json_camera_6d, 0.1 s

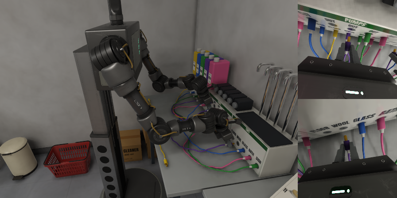R 429 240 972, 46 76 46, 13 45 -88, 16. L 391 64 1153, 46 75 47, 14 46 -88, 16. Base. Camera 745, -6 -88 -46
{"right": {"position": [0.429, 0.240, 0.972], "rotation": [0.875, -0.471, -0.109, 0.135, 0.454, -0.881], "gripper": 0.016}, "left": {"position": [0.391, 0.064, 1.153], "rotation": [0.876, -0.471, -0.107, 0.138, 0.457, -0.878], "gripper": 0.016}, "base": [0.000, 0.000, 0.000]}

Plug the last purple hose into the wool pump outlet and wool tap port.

{"right": {"position": [0.432, 0.244, 0.975], "rotation": [0.873, -0.476, -0.104, 0.143, 0.454, -0.879], "gripper": 0.000}, "left": {"position": [0.395, 0.069, 1.154], "rotation": [0.874, -0.474, -0.104, 0.139, 0.451, -0.882], "gripper": 0.000}, "base": [0.000, 0.000, 0.000]}
